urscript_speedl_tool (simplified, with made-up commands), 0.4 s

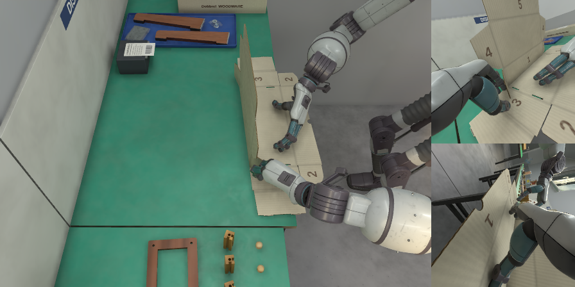R 200 987 802, -71 71 -1, -3 -3 -100, 119, tips 21 -45 130, 30 160 130, 5 160 132. L 164 948 570, -11 90 41, 82 32 -48, 32, tips 22 -32 154, 30 -85 155, 6 -84 155. Base. Camera 1790, 0 80 59, 100 0 0

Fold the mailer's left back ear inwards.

right: speedl(in_tool([0.000, 0.000, 0.000, 0.00, 0.00, 0.00]), a=5)
right: rq_move(0)
right: set_thumb([0.000, 0.000, 0.000])
right: set_index([0.000, 0.000, 0.000])
right: set_middle([0.000, 0.000, 0.000])
left: speedl(in_tool([0.088, -0.036, 0.023, -0.13, -0.21, 0.80]), a=5)
left: rq_move(189)
left: set_thumb([0.000, 0.000, 0.000])
left: set_index([0.000, 0.000, 0.000])
left: set_middle([0.000, 0.000, 0.000])
set_base([0.000, 0.000, 0.000])
